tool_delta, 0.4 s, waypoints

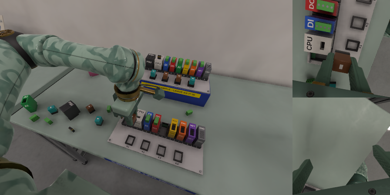R 572 228 87, 0 100 0, 40 0 -92, 110. L -50 353 235, -1 100 0, -35 0 -94, 27. Base. Head 22 47. Camera 479, 0 73 69, 100 0 0

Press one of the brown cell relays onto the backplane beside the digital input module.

R500500500500500500500 L561531546500501496473 B500500500
